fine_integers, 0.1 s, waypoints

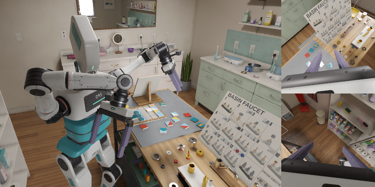R 442 -281 337, 0 -50 -87, -100 0 0, 128. L 502 321 370, 48 13 -87, 26 -97 0, 55. Base. Camera 847 -694 850, -46 76 -45, 85 52 1
44230,-28137,33651,19241,-19269,5161,12800,50167,32135,37020,-29471,-3857,-7879,5517,0,0,0

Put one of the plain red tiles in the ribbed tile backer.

44288,-28085,33668,19345,-19228,5132,12800,50062,32305,37020,-29490,-3879,-7854,5517,-1,1,1012
